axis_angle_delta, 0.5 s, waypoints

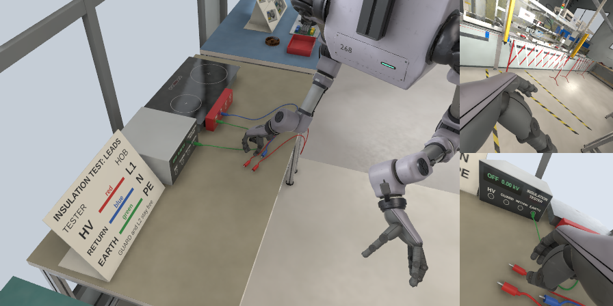R 86 -376 66, 18 -1 -98, 16 -99 4, 22, tips 15 28 124, 22 66 125, 5 65 125, -11 40 66, -27 37 60. L 361 309 331, 83 9 -55, 17 -98 8, 96, tips 15 12 123, 26 -105 124, 5 -106 125, -16 -106 122, -40 -102 103. Base. Camera 971 389 1158, -51 -52 -69, -71 71 0

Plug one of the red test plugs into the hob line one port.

right position: 1.1 -0.2 -6.1; rotation: 0.54 0.78 -0.30 9.9; thumb: 0.0 0.0 0.0; middle: 0.0 0.0 0.0; ring: 0.0 0.0 0.0; little: 0.0 0.0 0.0
left position: 0.0 0.0 0.0
base: 0.0 0.0 0.0
